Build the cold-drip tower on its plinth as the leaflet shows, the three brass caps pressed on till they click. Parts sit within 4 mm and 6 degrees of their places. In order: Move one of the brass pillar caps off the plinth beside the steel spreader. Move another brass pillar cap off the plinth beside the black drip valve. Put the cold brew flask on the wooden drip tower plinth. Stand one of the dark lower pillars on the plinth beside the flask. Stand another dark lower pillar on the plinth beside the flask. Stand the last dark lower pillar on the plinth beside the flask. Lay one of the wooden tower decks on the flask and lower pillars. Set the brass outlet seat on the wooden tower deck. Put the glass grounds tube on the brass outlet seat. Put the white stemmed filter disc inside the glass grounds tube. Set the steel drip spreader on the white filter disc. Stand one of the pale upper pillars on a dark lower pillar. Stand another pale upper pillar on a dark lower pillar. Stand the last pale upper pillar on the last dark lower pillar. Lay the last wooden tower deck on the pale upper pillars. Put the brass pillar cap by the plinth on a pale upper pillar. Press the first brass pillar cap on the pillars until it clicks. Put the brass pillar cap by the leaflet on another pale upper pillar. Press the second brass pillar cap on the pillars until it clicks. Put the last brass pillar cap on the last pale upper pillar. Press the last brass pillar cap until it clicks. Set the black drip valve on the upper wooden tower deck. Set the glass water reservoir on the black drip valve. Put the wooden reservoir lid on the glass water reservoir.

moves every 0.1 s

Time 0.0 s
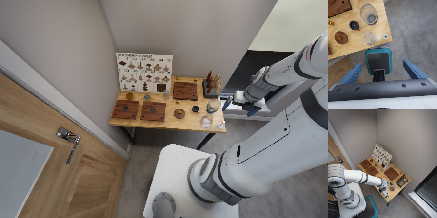C559 R591640328500600499596500473110e558514273

R500500500500500500460
R496505509501499500460
R489513524502498499460
R483519537503496499460
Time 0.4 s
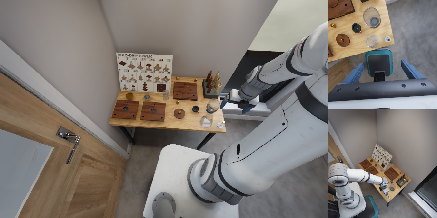C559 R588643335501600501597500475095e559515277

R480522544504494499460
R479523547506493499460
R478523549507492499460
R478523549507492499466
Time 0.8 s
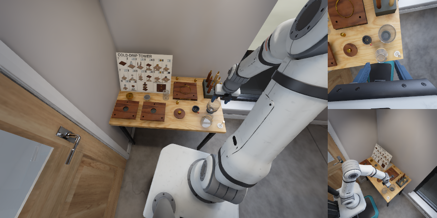C559 R579654355502600509599500485059e560520294

R477522549508491499500
R477522549509490500500
R477522549509490500500
R478521549509490500500
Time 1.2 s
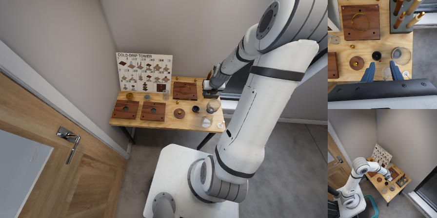C559 R569664377500598521600500500039e559529310

R477521549509490500500
R477521549509489501500
R477521550509489501500
R477521550509490501500
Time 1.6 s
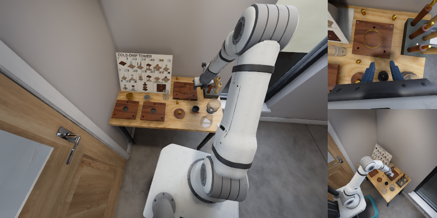C559 R559673398495595532599500515039e556539324

R477520549509490501500
R477520549509490502500
R477521549508490502500
R476521550507490502500
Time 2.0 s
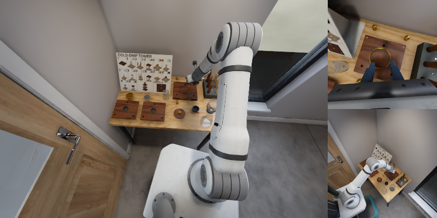C559 R549683418487590542596500529039e553553336

R476521549507491502500
R477521549507492503500
R477521549506493503500
R478522549505494502500
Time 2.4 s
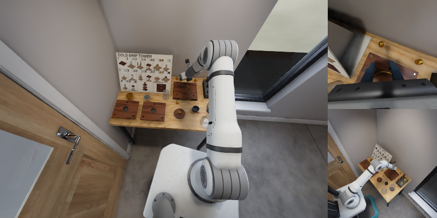C559 R539693439479586547592500540039e550571347

R478522548505496502500
R480521543503497501500
R483518537
R489512525501500500500
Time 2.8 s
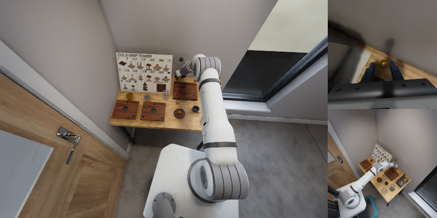C559 R530702456477584548590500543039e546593354

R496504511
hold
R501498500
hold
